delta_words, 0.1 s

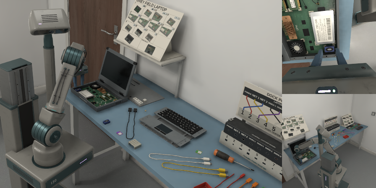R -316 950 1792, 0 100 0, -76 0 -65, 38. Base. Camera 1013, 4 48 87, 100 -8 0

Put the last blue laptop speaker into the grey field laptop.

R right 19 up 20 near 31 tipaway 0 open 8 B500500500
